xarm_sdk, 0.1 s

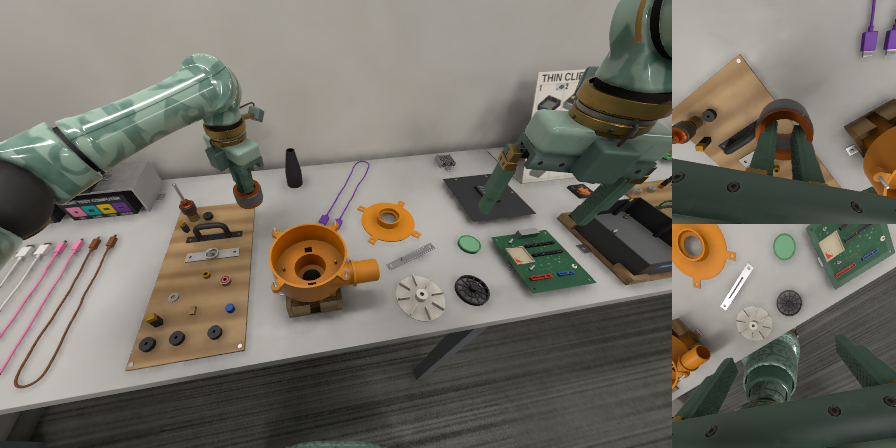R 419 -267 1057, -1 0 -100, -17 -98 0, 110. L 603 197 936, 0 1 -100, -63 -78 0, 16. Base. Head 0 48. Camera 178 0 1293, 67 0 -74, 0 -100 0
right.set_servo_cartesian([419.0, -266.8, 1056.6, 179.7, 0.2, -10.0])
right.set_gripper_position(850)
left.set_servo_cartesian([603.5, 196.6, 936.2, -179.8, 0.4, -38.7])
left.set_gripper_position(127)
base.move(0.0, 0.0, 0.0)
head.move(0.0, 47.9)

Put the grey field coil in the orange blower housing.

right.set_servo_cartesian([418.4, -266.8, 1057.0, 179.8, 0.2, -10.0])
left.set_servo_cartesian([575.1, 155.1, 961.2, -180.5, 0.5, -38.3])
left.set_gripper_position(197)
base.move(0.1, 0.0, 0.0)
